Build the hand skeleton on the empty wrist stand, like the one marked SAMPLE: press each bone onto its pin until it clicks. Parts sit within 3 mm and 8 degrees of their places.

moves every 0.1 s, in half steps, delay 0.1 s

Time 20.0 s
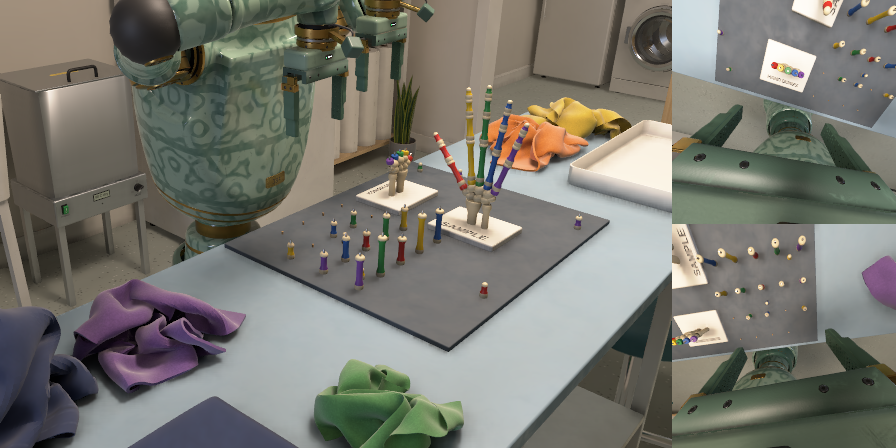C525 R491592538500600500442500418110e438545489 L518590600499600500442500419110e560534660

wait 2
L499500496498502500500
L500500490494504501500
L501500484491504502500e501502504
R498498502 L503500476487506503500e500500508
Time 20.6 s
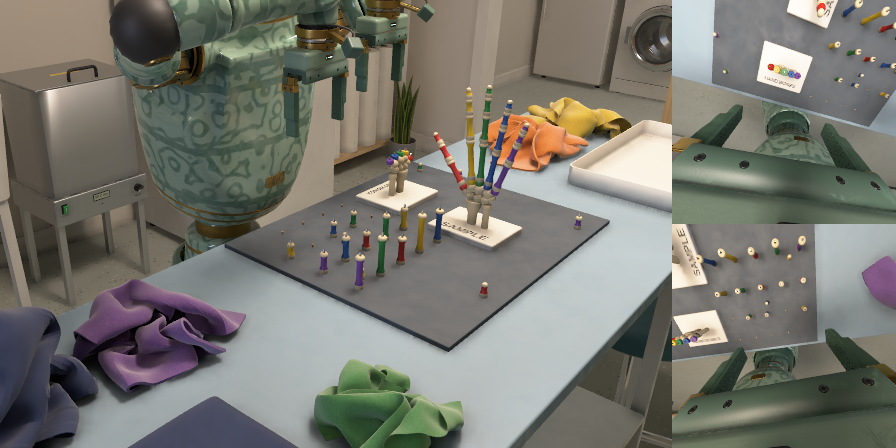C525 R491592538500600500442500418110e438545489 L519590597498600497440496420110e560534660

L504498468481510504500e500502510
L506498460477514503500e500502510
L507496455473516501500e502504511
L511492447469518500500e505510513
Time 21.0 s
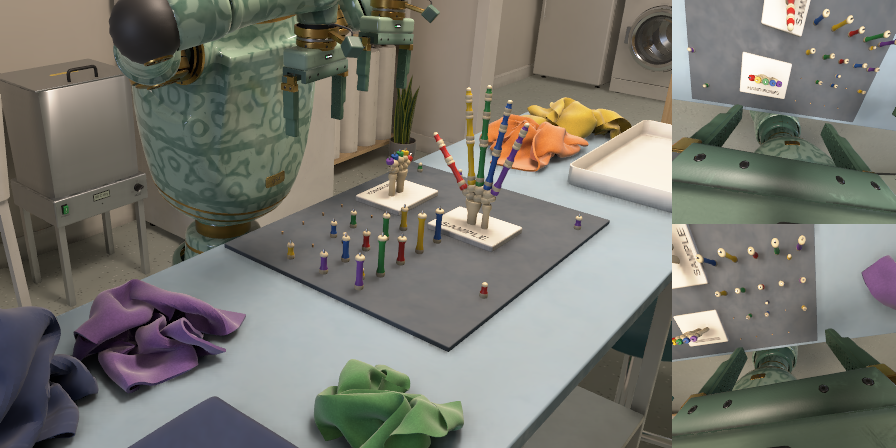C525 R491592538500600500442500418110e438545489 L520590589495598480433482428110e560535662

L514486440464522497500e505512513
L517480434458526494500e505510517
L522474431455530491500e502508519
L525466429450534484500e502510519
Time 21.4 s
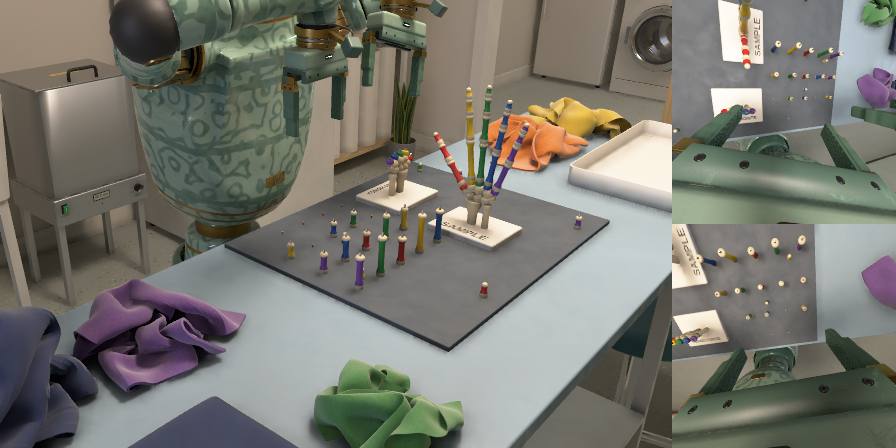C525 R491592538500600500442500418110e438545489 L524586574493588454419467451110e561537665

L527456428446536477500e504514519
L528446430443538470500e504516519
L529436437440540463500e505516526
L530428445438542455500e503516525
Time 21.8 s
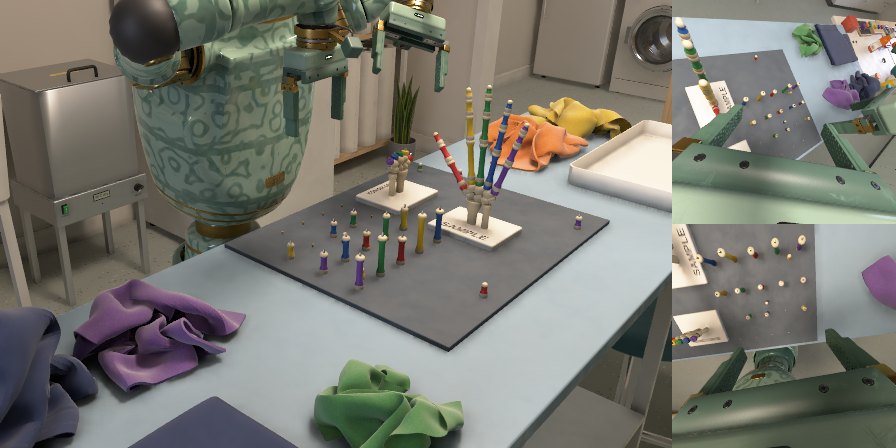C525 R491592538500600500442500418110e438545489 L530575559491564424404475490110e562540669

L526422454436542444500e503516525
L519420467433542437500e501514525
L512418482432542431500e503520527
L502420498432542423500e503520527
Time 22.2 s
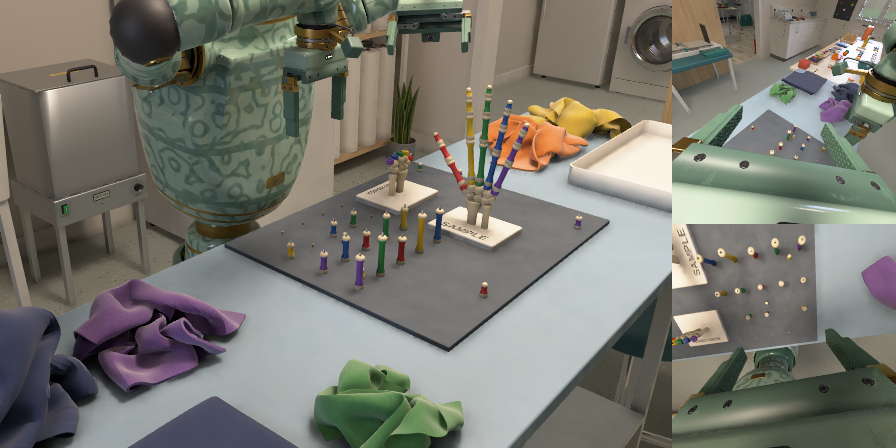C525 R491592538500600500442500418110e438545489 L535558551484526405406526523110e562543674

L493430513433540417500
L480438527432538415500
L461444539432540415500
L442448545437542418500
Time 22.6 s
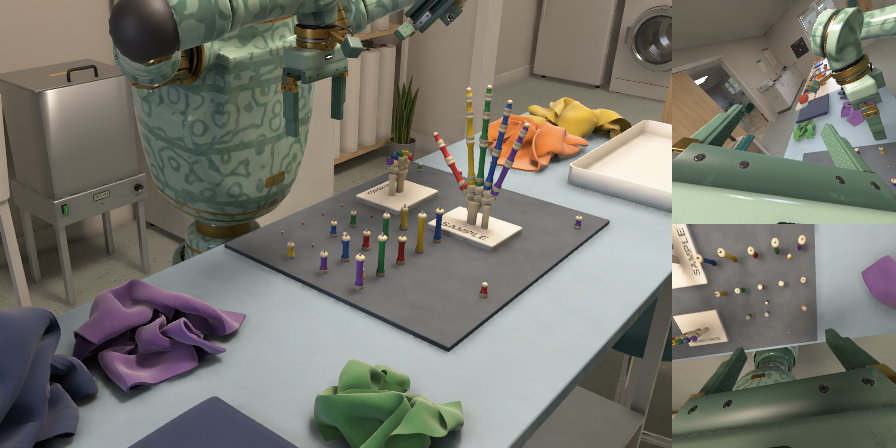C525 R491592538500600500442500418110e438545489 L530544556461495408451585517110e562546679

L426458550447544422500
L422478553454546423500
L429502557458546424500
L441526561465546423500e498494498
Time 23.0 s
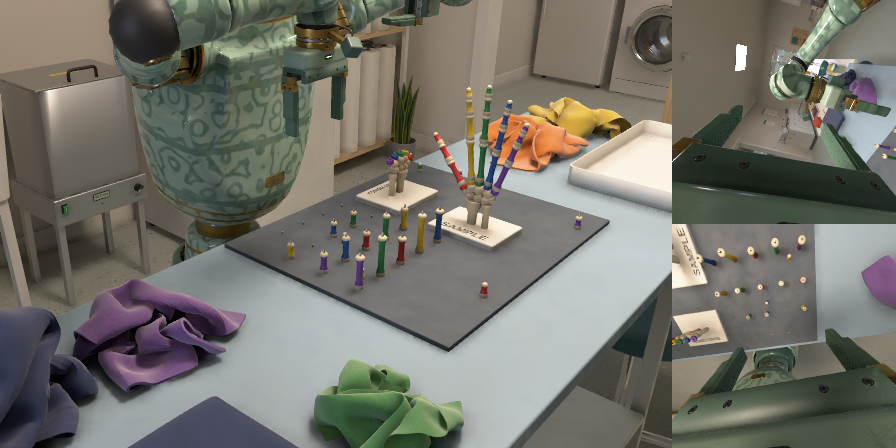C525 R491592538500600500442500418110e438545489 L515539568430498429509599488110e561543680

L455544562471546423500e499494496
L473556562479546424500e497490493
L492564558486544428500e497488495
L512568553490540429500e495484497
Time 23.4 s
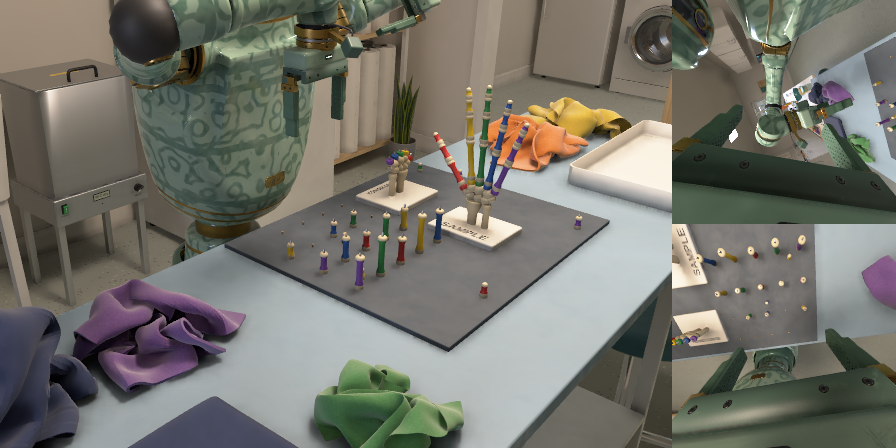C525 R491592538500600500442500418110e438545489 L509551581418532453551577462110e561542680

L527568550496536430500e495484497
L541564547501532435500e495486495
L555556542505528438500e495486495
L563546539508524440500e495486493
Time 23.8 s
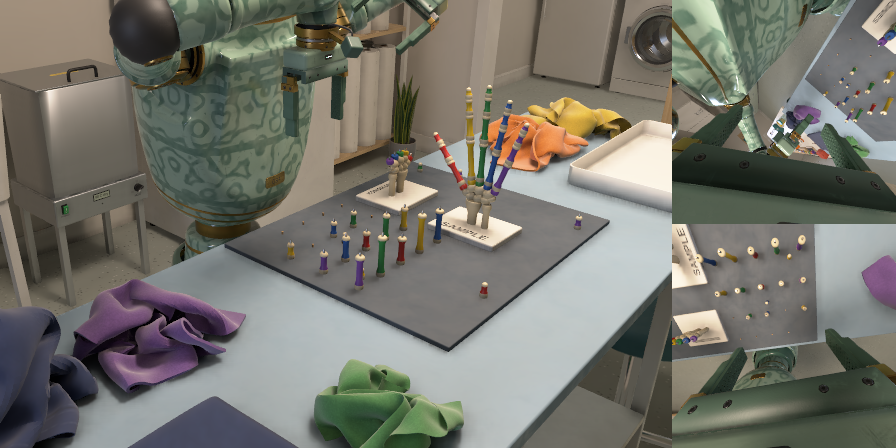C525 R491592538500600500442500418110e438545489 L518565591433569471570545445110e560539679

L566536536511518445500e495486493
L567526534512514449500e495486497
L567518532513510454500e494486499
L565510530515506458500e497490495
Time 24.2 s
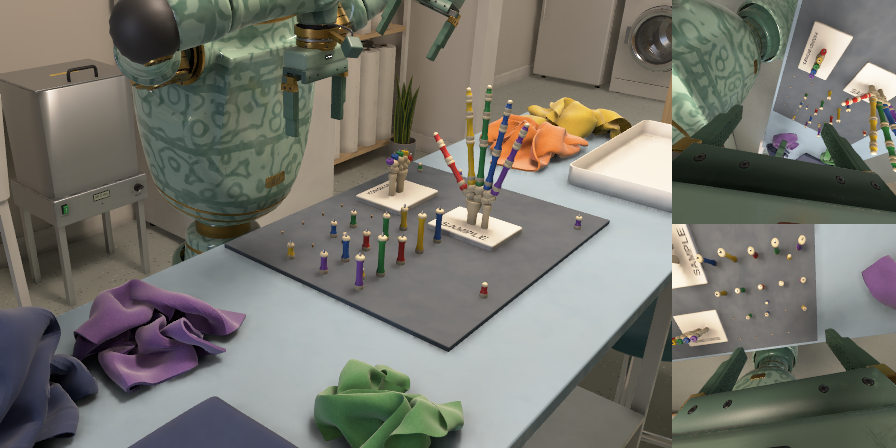C525 R491592538500600500442500418110e438545489 L533572599461591484577523440110e559537680

L560502526514504462500e497492493
L552498523513502468500e496492497
L547494522512500472500e495488497
L543492519509498475500e496492499
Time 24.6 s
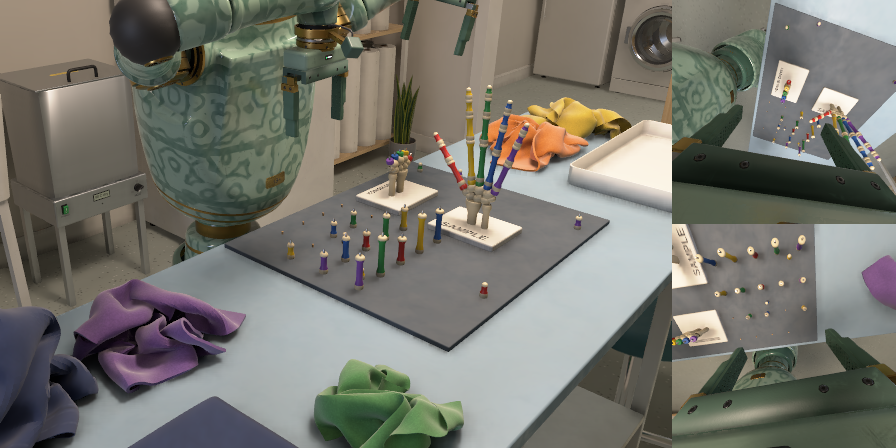C525 R491592538500600500442500418110e438545489 L545572604483598494580510440110e558535679

L535490517508498479500e496492497
L528490514508498481500e498494498
L522492511505496485500e498496498
L516494509504496491500e500500500
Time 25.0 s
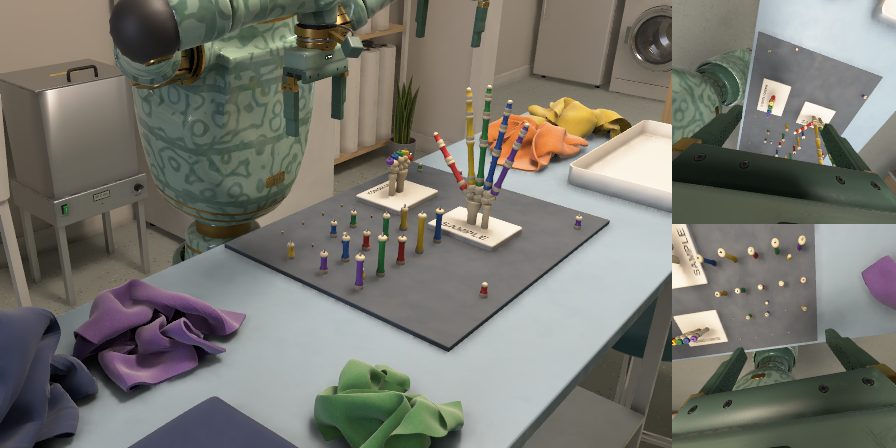C525 R491592538500600500442500418110e438545489 L552570608498600499582501443110e557534679

L511496506504498493500
L505498503
L500498502
hold
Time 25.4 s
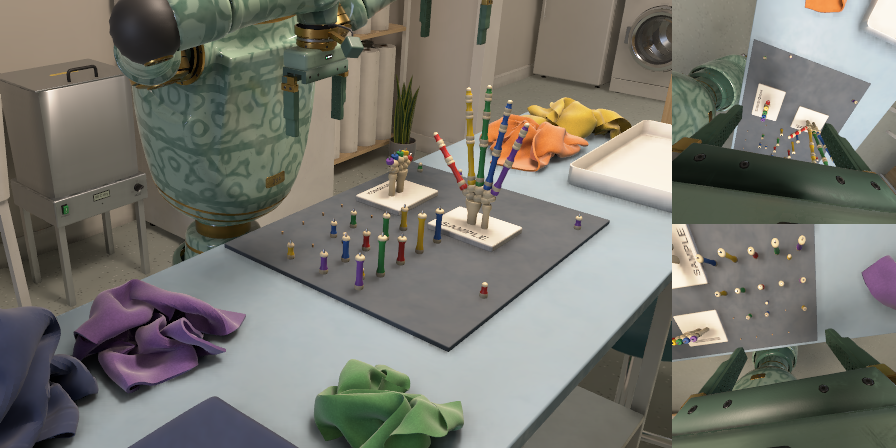C525 R491592538500600500442500418110e438545489 L553569608500600500582500443110e557534679

hold
hold
B499495499
B496488498
B494481497
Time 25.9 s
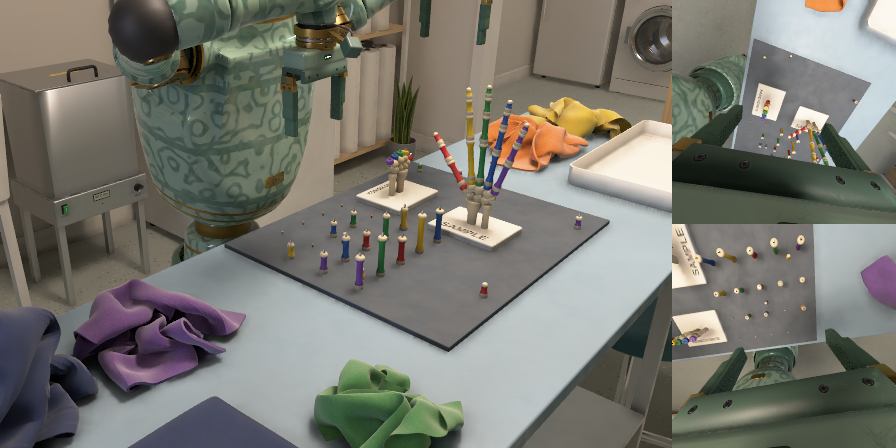C525 R489592536500600500442500418110e435545487 L552570607500600500582500443110e555534677

B492474495
B490467494
B489462493
B487457492
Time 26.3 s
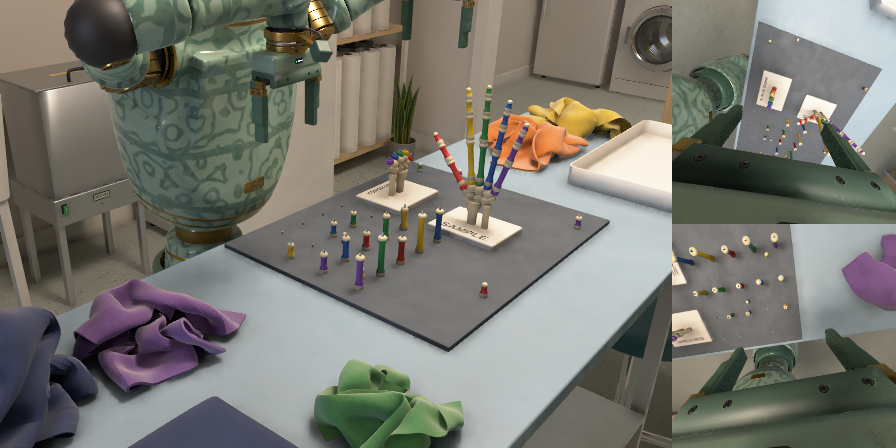C525 R476592526500600500441500419110e421545479 L540569596500600500581500441110e545534666

B485453491
B485450491
B485449491
B484449491
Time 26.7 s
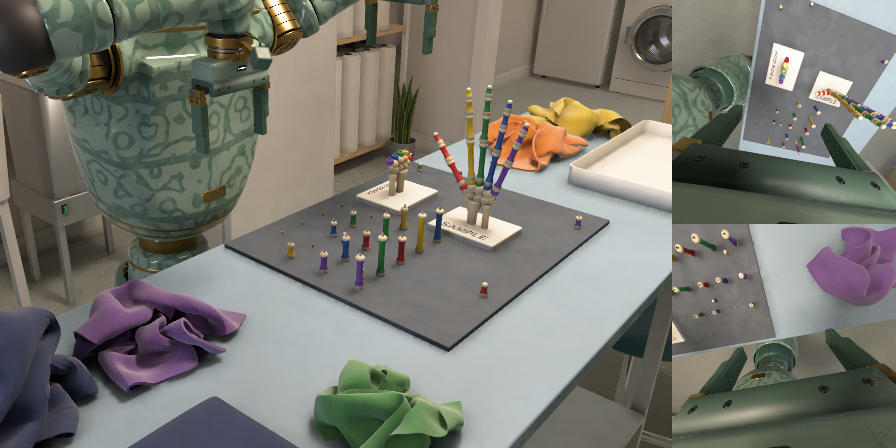C525 R455592511500600500438500421110e399545465 L521569579500600500579500439110e528534649

B485450491
B486453491
B486456492
B488461493
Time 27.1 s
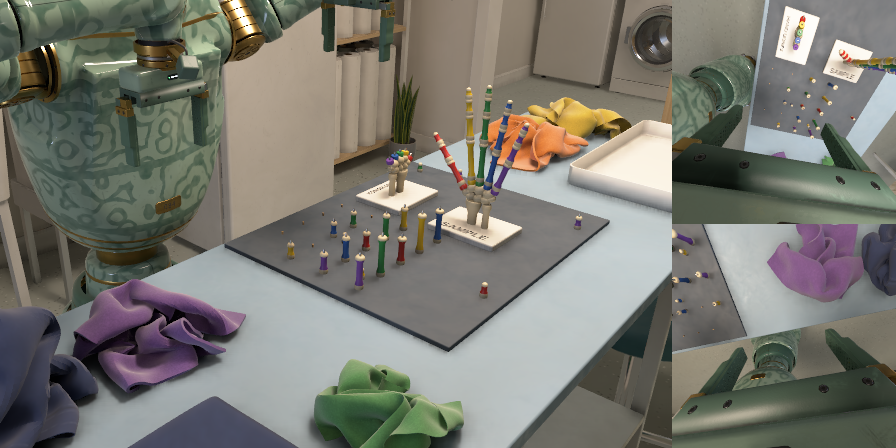C525 R434592497500600500436500423110e378545453 L502569563500600500578500437110e511534633

B490466494
B492472495
B494480496
B496487497
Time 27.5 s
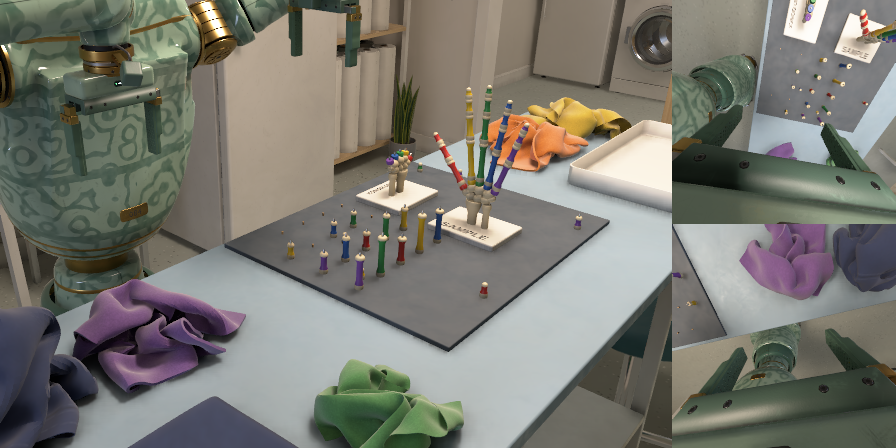C525 R421592489500600500435500424110e365545446 L490569554500600500576500436110e501534624

hold
hold
hold
hold
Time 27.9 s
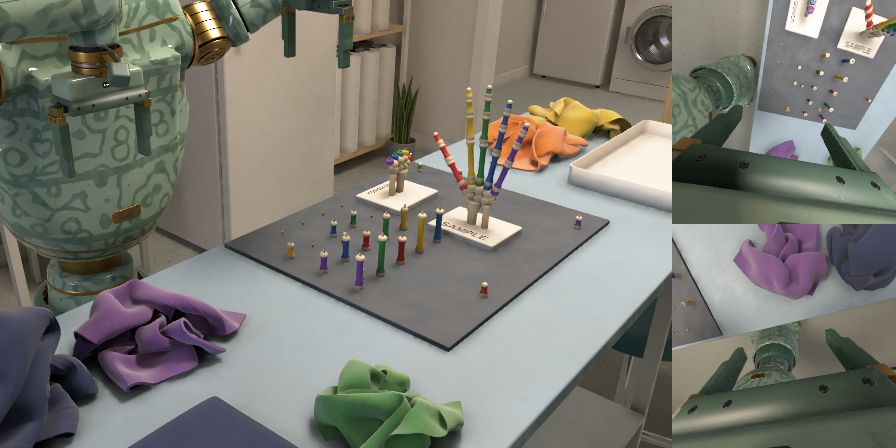C525 R421592489500600500435500424110e363545445 L490569553500600500576500435110e500534623

hold
hold
hold
L522522492500500500491
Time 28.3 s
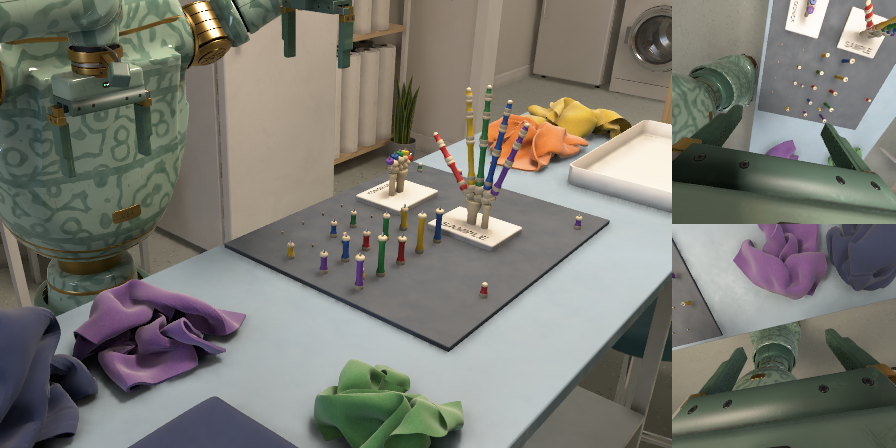C525 R421592489500600500435500424110e363545445 L490569553500600500576500435110e500534623

L544548482500500500478
L560564475
L567572471500500500487
L569574471
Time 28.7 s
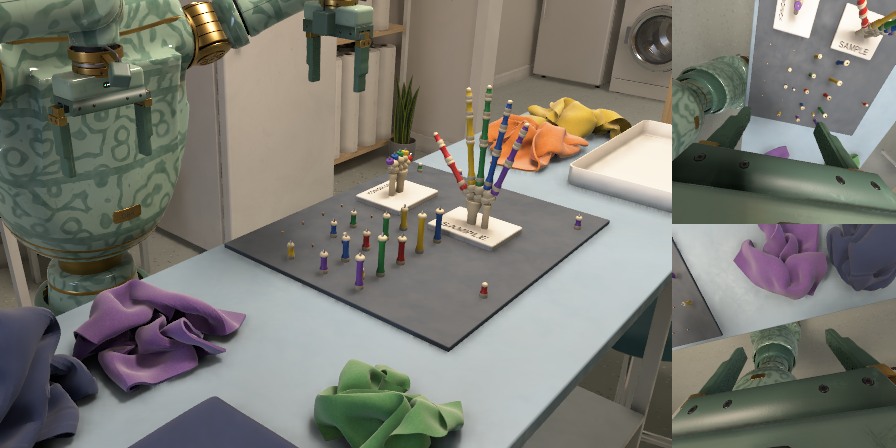C525 R421592489500600500435500424110e363545445 L502583548499600500576501436075e503540620

L569574471498500498487
L571576470
L571576470498500498487
L571574472
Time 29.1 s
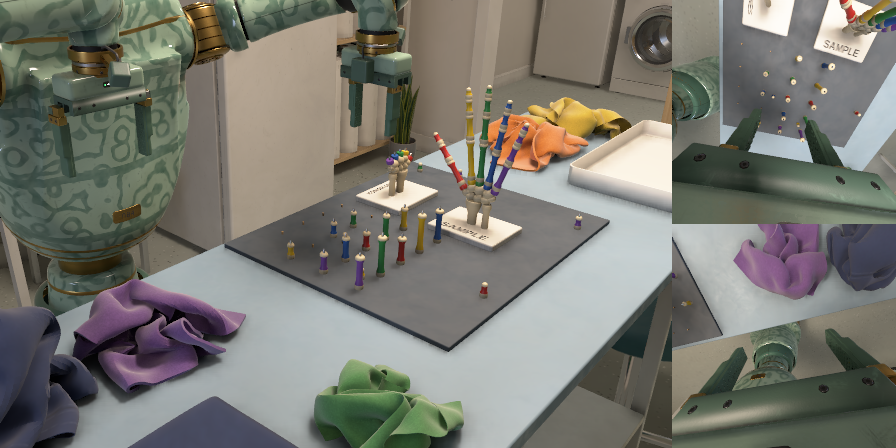C525 R421592489500600500435500424110e363545445 L518599542499600500576501436049e507548614

L571574472500498498483
L569576471
L565576472498500498500
L549564479
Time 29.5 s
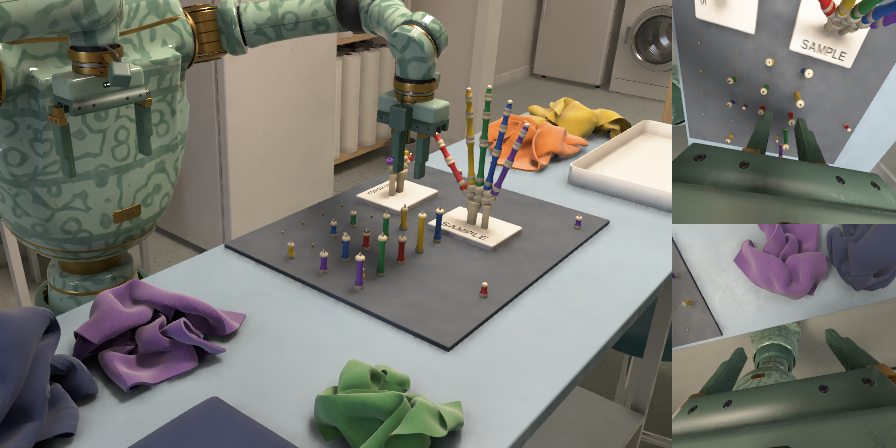C525 R421592489500600500435500424110e363545445 L533616536499600501577501436032e508557604

L529546488
L513522495
hold
L500500500
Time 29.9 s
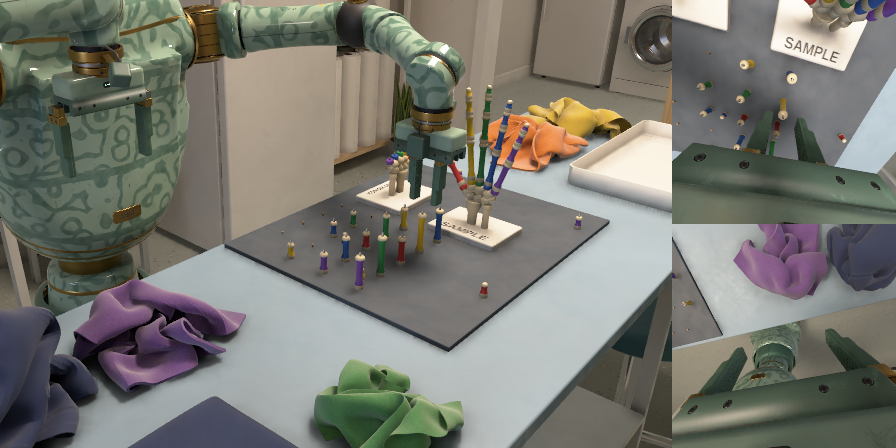C525 R421592489500600500435500424110e363545445 L537623534500600500577500436032e509561601

hold
L500498500
hold
hold
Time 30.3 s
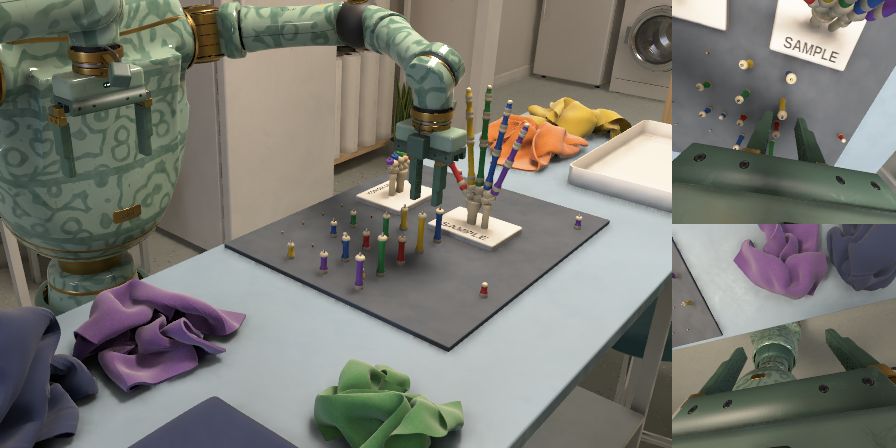C525 R421592489500600500435500424110e363545445 L537623534500600500577500436032e509561601

hold
hold
hold
L498498500
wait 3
L494526499
L488558498500500500495
L492580498
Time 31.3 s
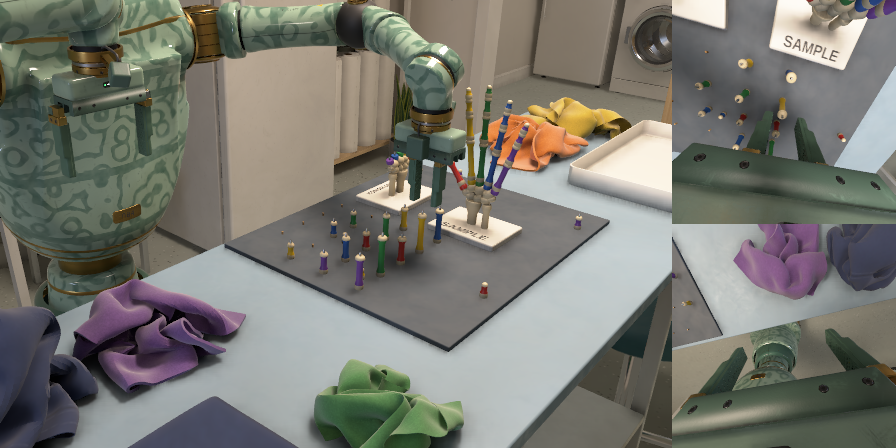C525 R421592489500600500435500424110e363545445 L536627534500600500577500436032e509564601

L498586500
L500572502
L498548502
L498524502
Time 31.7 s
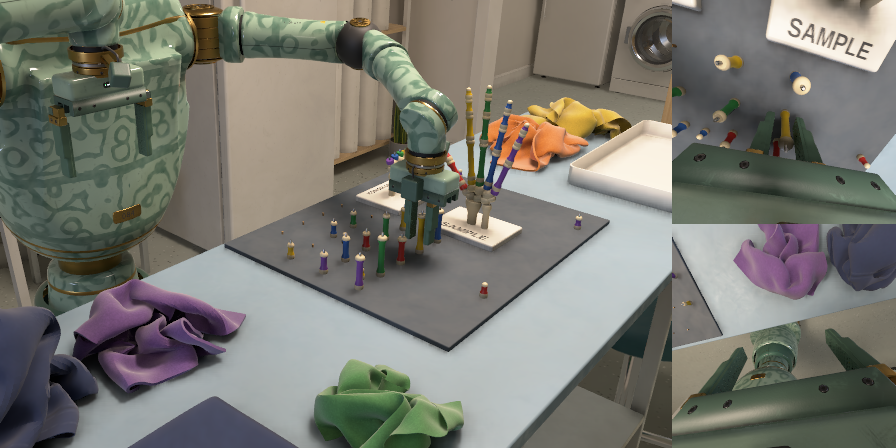C525 R421592489500600500435500424110e363545445 L535644533500600500577500436027e509572599

L500506500500500500497
hold
hold
hold
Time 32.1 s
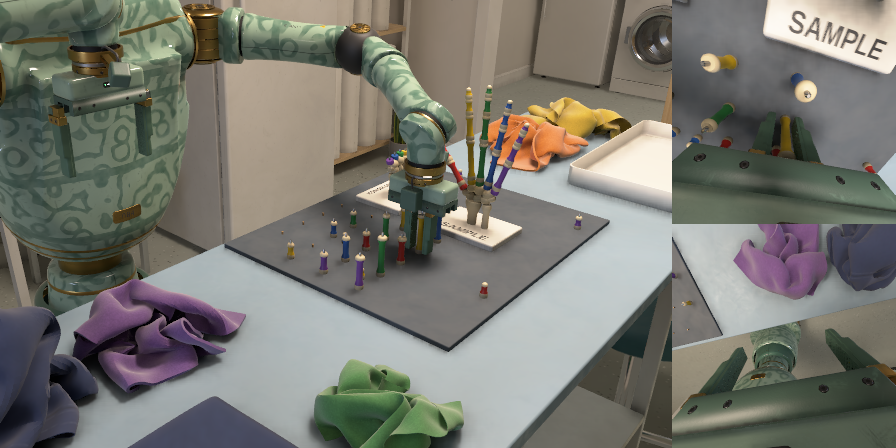C525 R421592489500600500435500424110e363545445 L535646533500600500577500436024e509573599

L500498502500500500476
hold
hold
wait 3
L498482502
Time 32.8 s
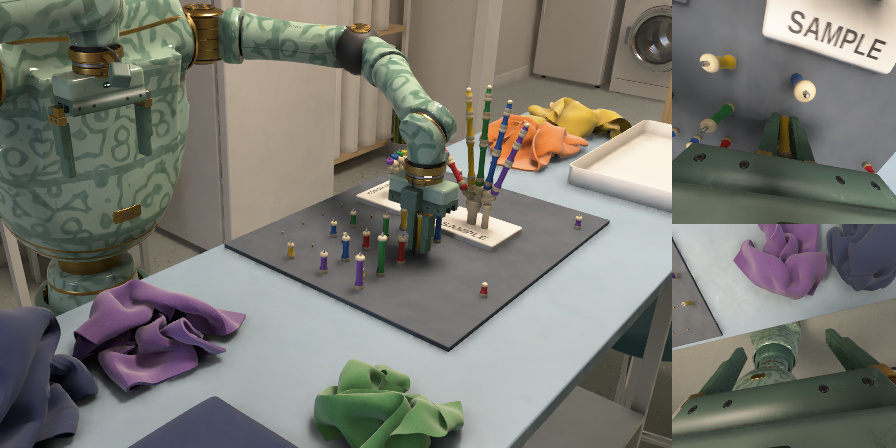C525 R421592489500600500435500424110e363545445 L536646533500600500577500436014e509573599

L494464507
L483450531
L474446558498500502500
L468446575
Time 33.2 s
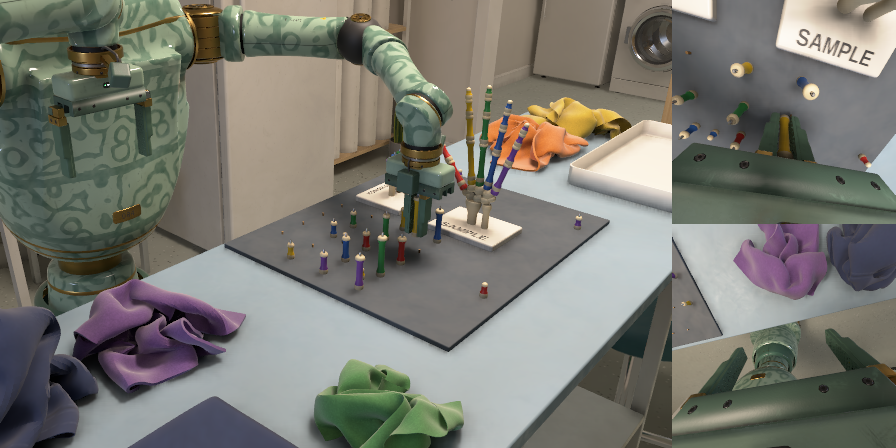C525 R421592489500600500435500424110e363545445 L532636540500600499577499436014e510567609

L465446583497500504500
L462448584497500505500
L463450582
L464450585499500504500
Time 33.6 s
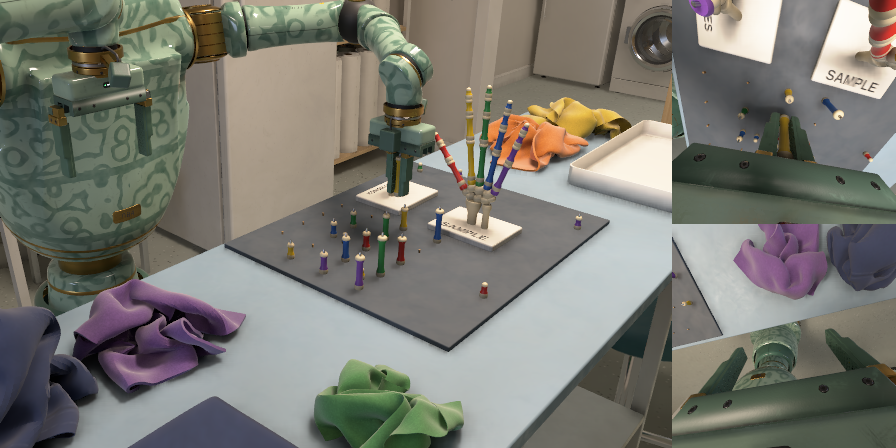C525 R421592489500600500435500424110e363545445 L525625558498600497577499436014e507563630

L466448587499500504500
L474450589497500505500
L484452591
L502458590497500505500
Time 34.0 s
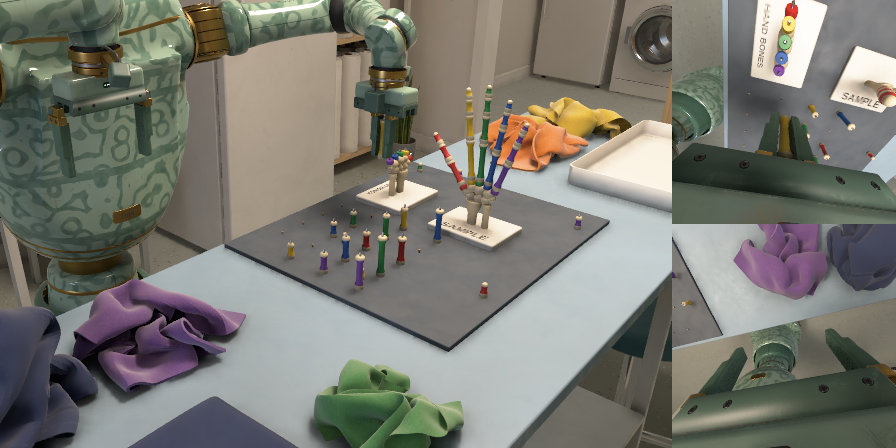C525 R421592489500600500435500424110e363545445 L519614577496600494577499436014e499563650

L521466588497500505500
L547482579494500507500
L566496567494502507500
L558510546497500504500
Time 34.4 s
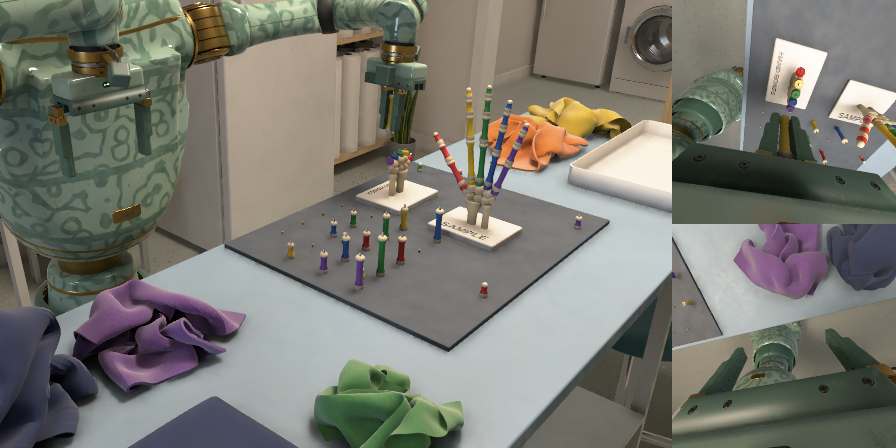C525 R421592489500600500435500424110e363545445 L528610594491599489576500436014e492566660

L539516528
L520510514500500500500
hold
hold
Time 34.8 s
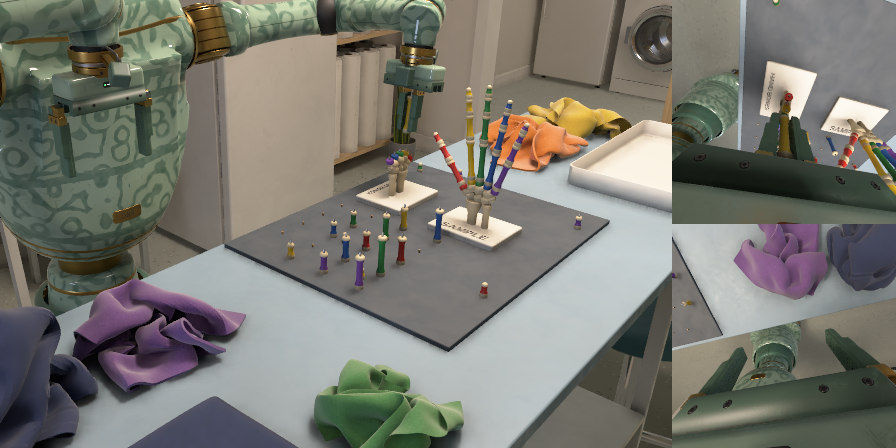C525 R421592489500600500435500424110e363545445 L533612598490599488577500436014e492566660

L500500500
hold
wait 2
L499506496
L500516490498502500500
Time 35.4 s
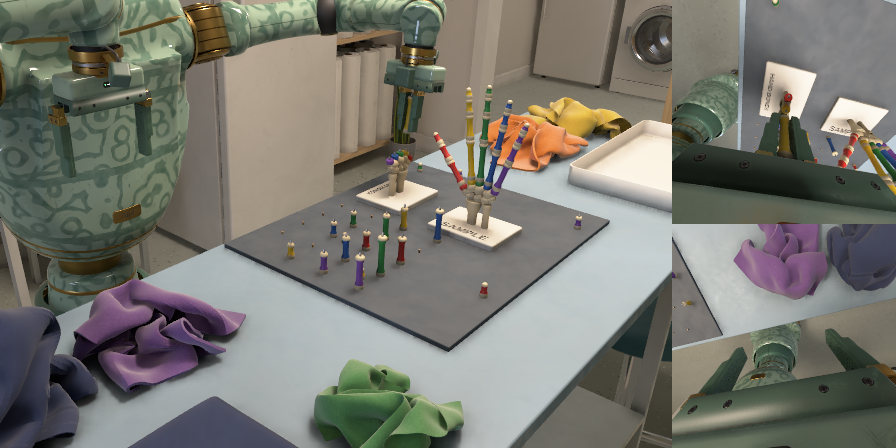C525 R421592489500600500435500424110e363545445 L534613597490599488577500436014e492566660

L500522492
L499522496
L496520497
L496520499
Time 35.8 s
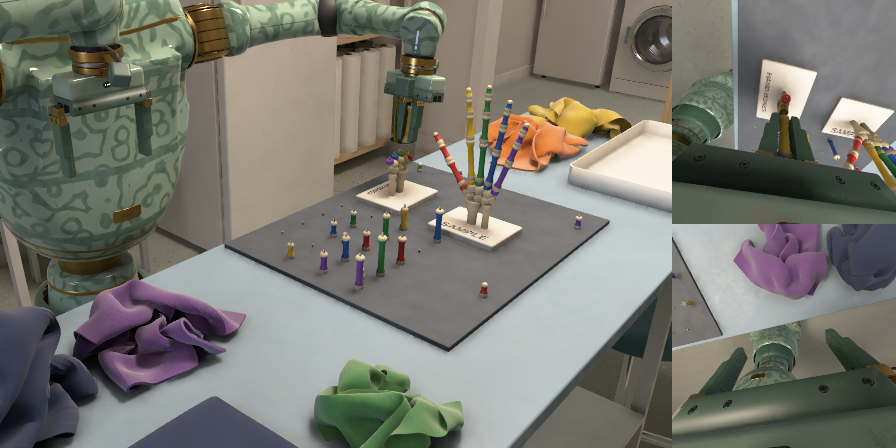C525 R421592489500600500435500424110e363545445 L533618596490599488576500435014e493567659

L498520500
L498518498
hold
L498504500
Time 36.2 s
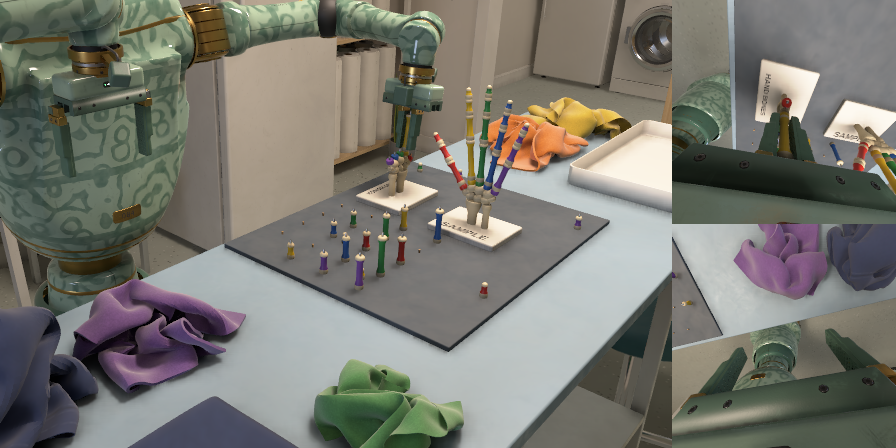C525 R421592489500600500435500424110e363545445 L533621596490599488576500435014e493567659

hold
hold
L500500500
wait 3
L500500500500500500500
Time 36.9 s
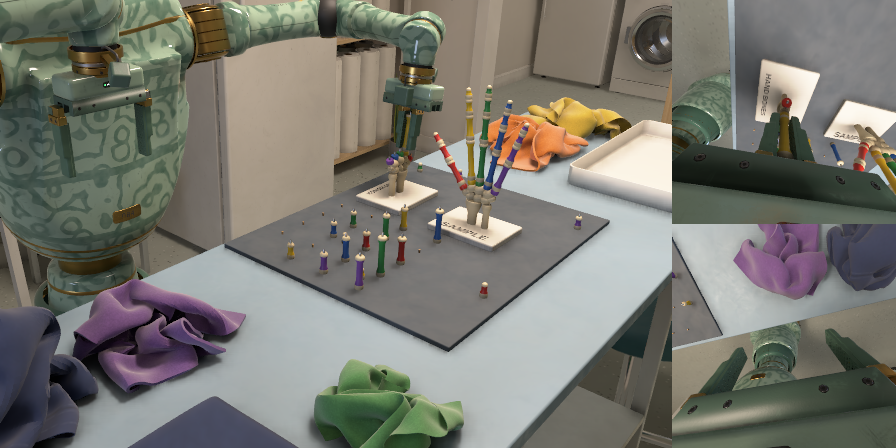C525 R421592489500600500435500424110e363545445 L533621596489599488576500435014e493567659

hold
hold
hold
L500500500500500500518
hold
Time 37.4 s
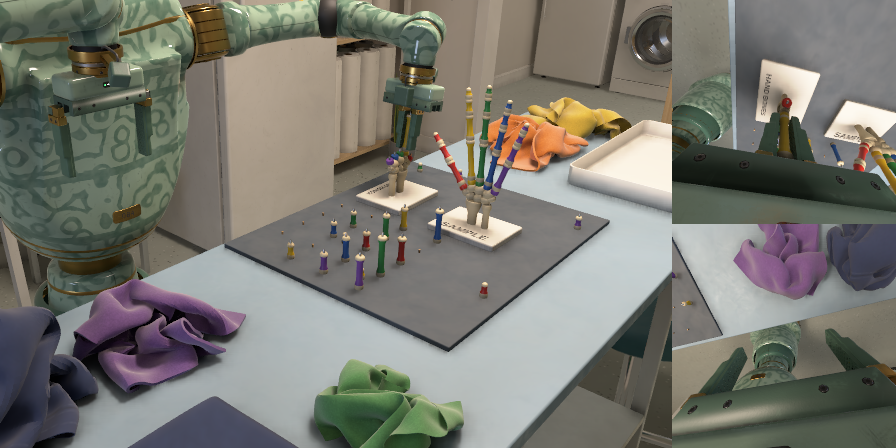C525 R421592489500600500435500424110e363545445 L533621596489599488576501435014e493567659

hold
hold
L498494502498500498522
L500482502
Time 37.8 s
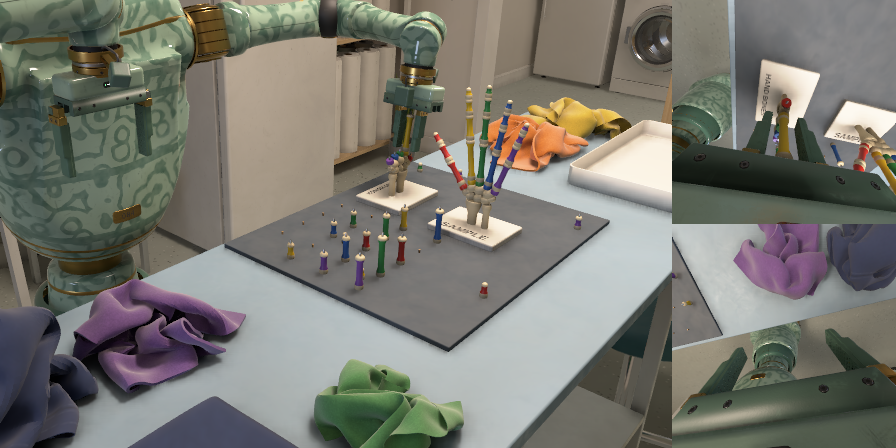C525 R421592489500600500435500424110e363545445 L533621596489599488576501435047e493567659

L497472495
L478478469502500498500
L457490440505498497500
L446498424505500497500
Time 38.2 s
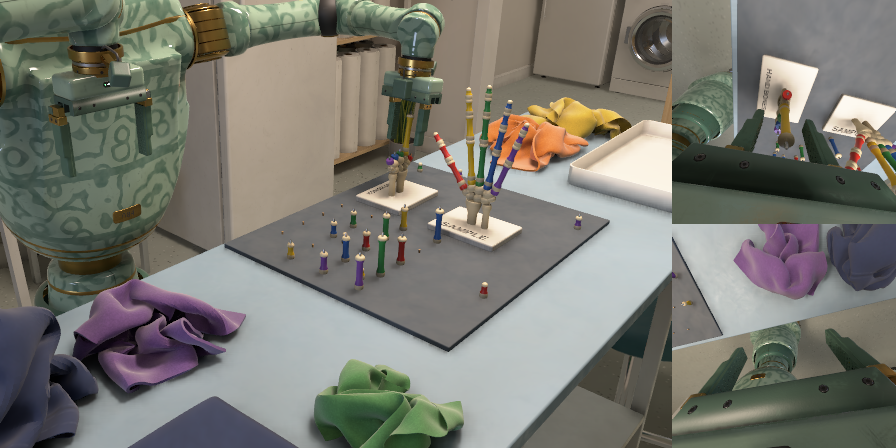C525 R421592489500600500435500424110e363545445 L530617591491599489576500435054e495566657

L445504419503500496500
L450506416503500496500
L456506414502500498497
L466506407502500498500e534482421
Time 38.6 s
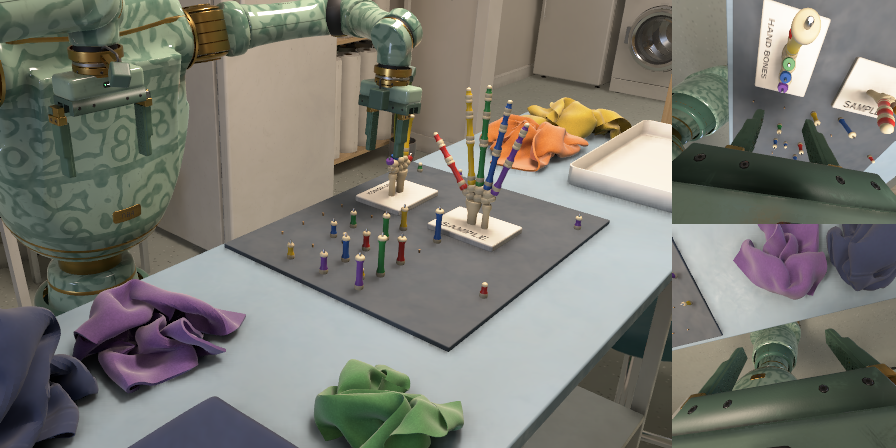C525 R421592489500600500435500424110e363545445 L519618573494600493576500435053e502564645

L476506405503500496496
L485504403503500496500
L491504402502500498495
L500504402503500496500
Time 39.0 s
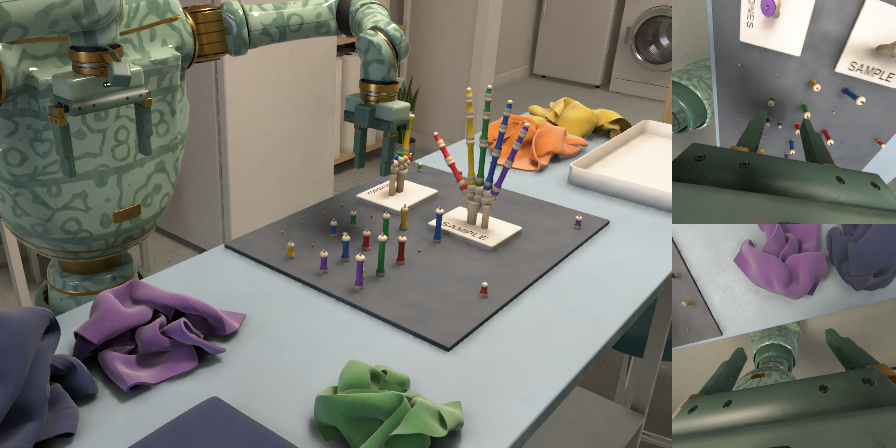C525 R421592489500600500435500424110e363545445 L514619552496600496576501435042e508561624

L504504401503500496496
L508504402
L510504402501500496494
L511508404503500495500
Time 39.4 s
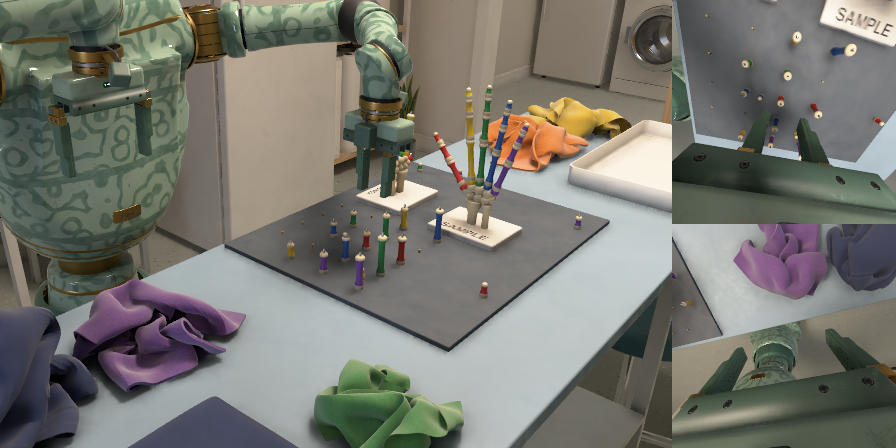C525 R421592489500600500435500424110e363545445 L516620530497600499576501435032e509560601

L510510410
L508514432501500496500
L506518460
L504512482
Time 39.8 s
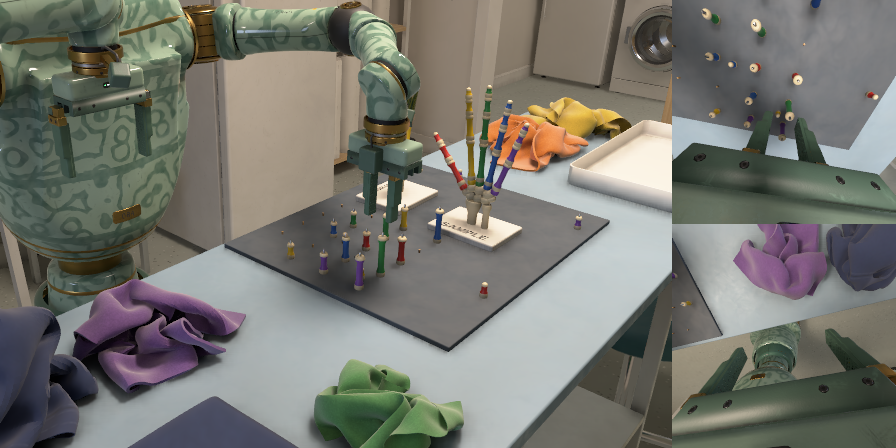C525 R421592489500600500435500424110e363545445 L517623513499600501576501435032e505562584

hold
L500498500498500500500
hold
hold
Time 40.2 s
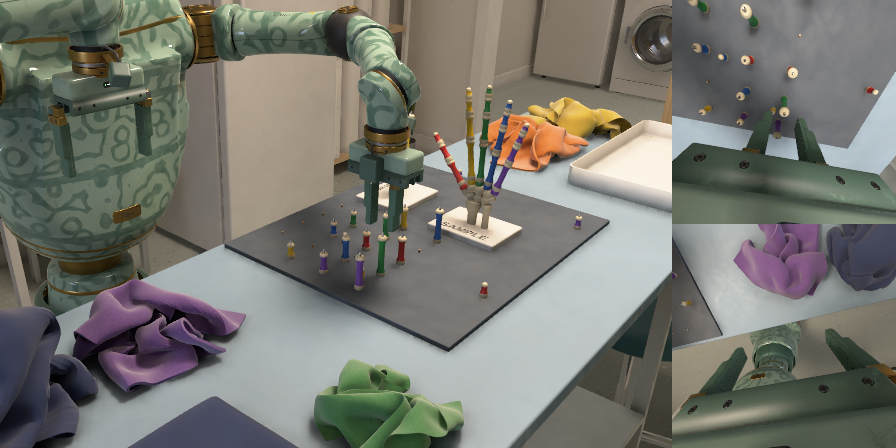C525 R421592489500600500435500424110e363545445 L517624511500600500576500436032e504563583

hold
L500504502500500500497
L501526504500500500497
L501552506
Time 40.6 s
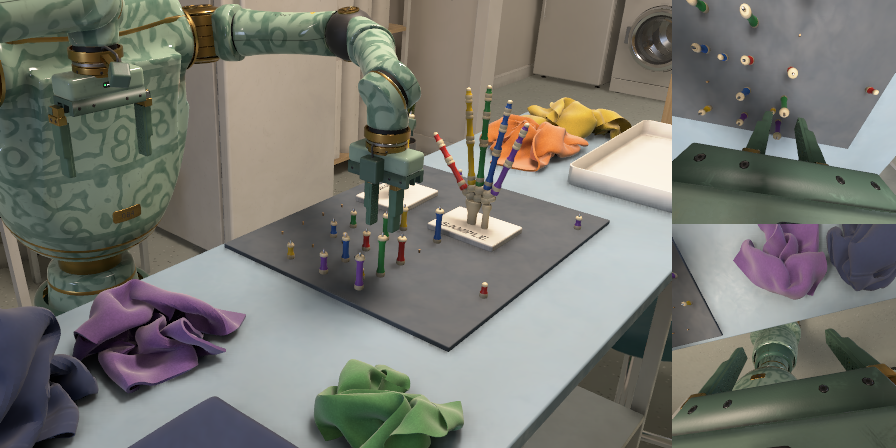C525 R421592489500600500435500424110e363545445 L517627512500600500576500436029e505564583

L501572504
L500580502500500500496
L500568500
L500546500
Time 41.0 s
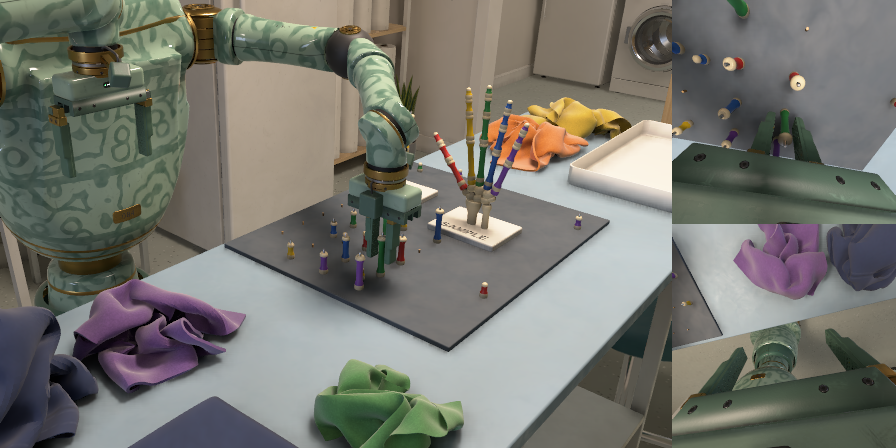C525 R421592489500600500435500424110e363545445 L518643512499600501577501436025e504573582

L500522502
hold
hold
hold
L498498500498500500475
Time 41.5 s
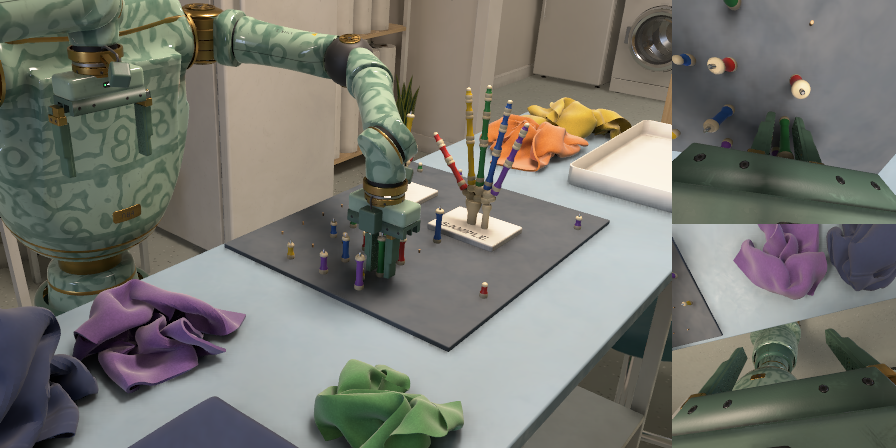C525 R421592489500600500435500424110e363545445 L518646512500600500576500436025e504575582

hold
hold
hold
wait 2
L500482502
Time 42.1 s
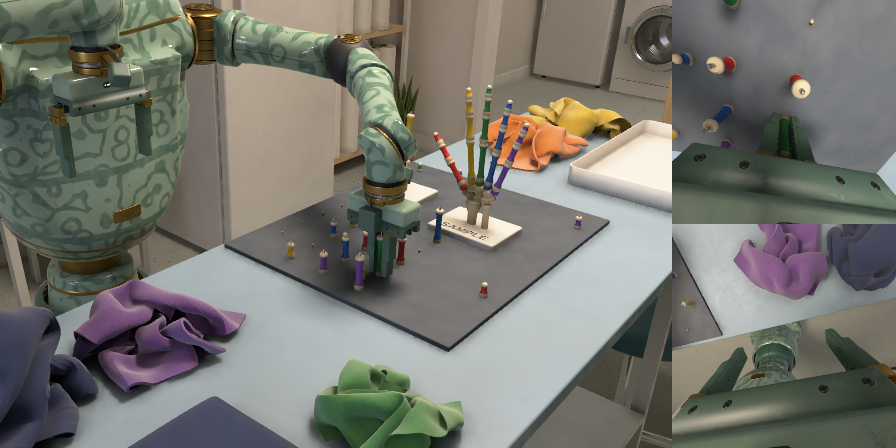C525 R421592489500600500435500424110e363545445 L518646512500600499576500436014e504575583

L499462504
L502440521
L506430540
L510432561
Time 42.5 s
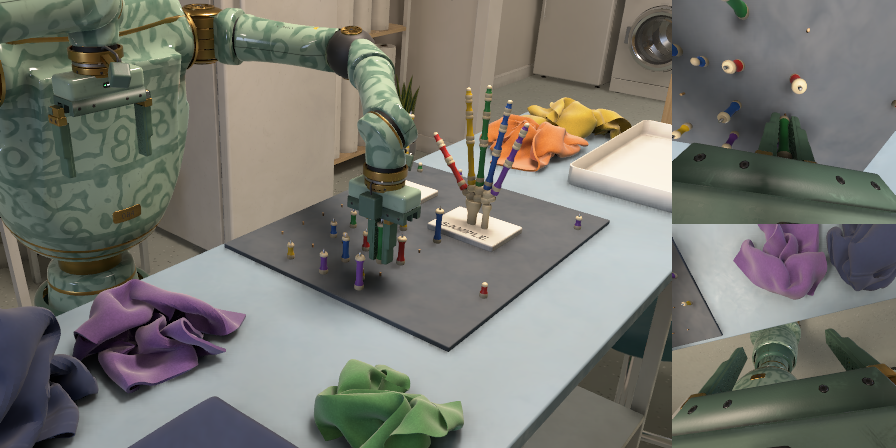C525 R421592489500600500435500424110e363545445 L518636515500600499576499435014e507568589

L511438576
L513442584
L513446588
L514452591
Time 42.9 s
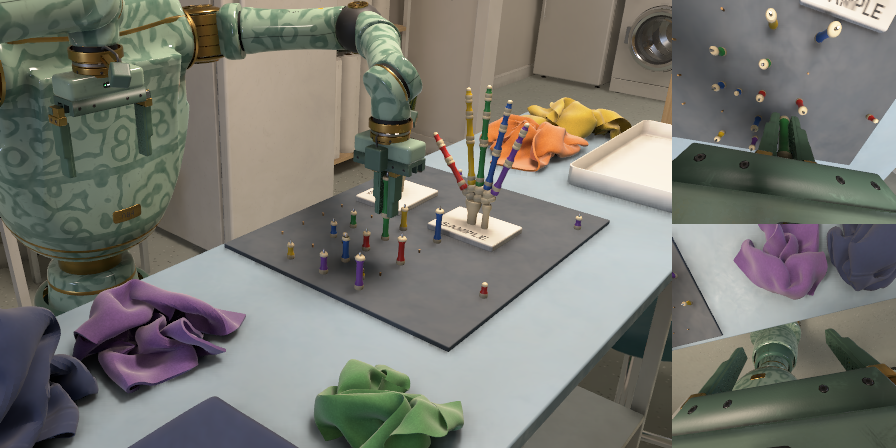C525 R421592489500600500435500424110e363545445 L521623532500600499576499435014e509560607

L514456591
L516462593
L515466597
L515474599
